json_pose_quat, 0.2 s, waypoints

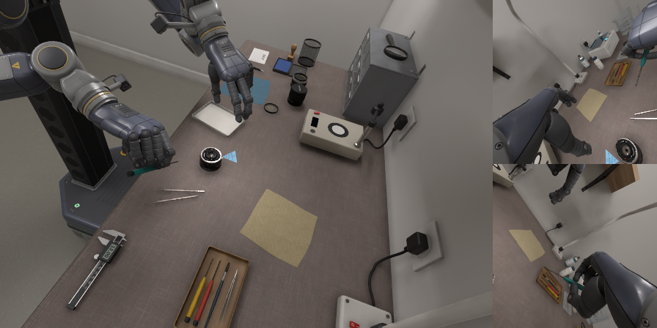R 487 -339 185, 45 -37 -81, 89 10 45, 0, tips 18 37 107, 19 54 108, 7 45 63, -10 43 56, -22 42 51. L 554 -133 223, 22 -7 -97, -79 58 -22, 85, tips 15 3 124, 24 -97 125, 6 -97 125, -10 -40 66, -21 -39 60. Camera 685 -605 596, -8 65 -75, 94 30 16
{"right": {"position": [0.487, -0.339, 0.185], "rotation": [0.306, 0.670, 0.676, 0.029], "gripper": 0.000, "thumb": [0.018, 0.037, 0.107], "index": [0.019, 0.054, 0.108], "middle": [0.007, 0.045, 0.063], "ring": [-0.010, 0.043, 0.056], "little": [-0.022, 0.042, 0.051]}, "left": {"position": [0.554, -0.133, 0.223], "rotation": [0.085, -0.452, 0.884, -0.082], "gripper": 0.085, "thumb": [0.015, 0.003, 0.124], "index": [0.024, -0.097, 0.125], "middle": [0.006, -0.097, 0.125], "ring": [-0.010, -0.040, 0.066], "little": [-0.021, -0.039, 0.060]}}

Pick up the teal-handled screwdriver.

{"right": {"thumb": [0.021, 0.058, 0.093], "index": [0.024, 0.034, 0.091], "ring": [-0.010, 0.043, 0.057], "little": [-0.021, 0.042, 0.051]}, "left": {"position": [0.542, -0.146, 0.190], "rotation": [0.063, -0.430, 0.898, -0.066], "thumb": [0.015, 0.004, 0.124], "ring": [-0.010, -0.041, 0.066], "little": [-0.021, -0.040, 0.060]}}
